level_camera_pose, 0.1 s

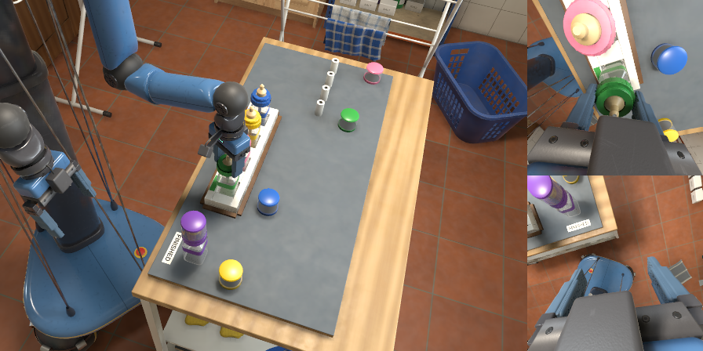R -317 840 527, 30 95 -13, -40 0 -92, 94. L -17 964 759, -1 100 0, 69 1 -72, 55. Base. Camera 1950, 6 80 60, 100 -7 0
R421710382530595487460500408094 L496741440499600500569501428055 B500500500

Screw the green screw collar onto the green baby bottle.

L496742440500600500569500428043
